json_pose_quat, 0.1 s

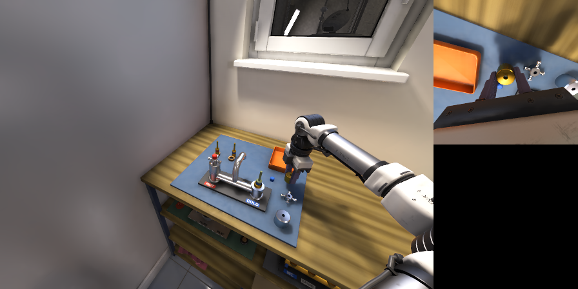R 758 -145 60, 0 0 -100, -96 -29 0, 35. Base. Camera 255 22 526, 79 20 -58, 25 -97 0
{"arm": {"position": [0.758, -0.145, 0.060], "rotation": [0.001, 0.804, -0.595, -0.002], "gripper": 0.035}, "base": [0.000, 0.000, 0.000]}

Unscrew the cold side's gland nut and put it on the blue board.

{"arm": {"position": [0.764, -0.153, 0.034], "rotation": [0.000, 0.788, -0.616, 0.004], "gripper": 0.026}}
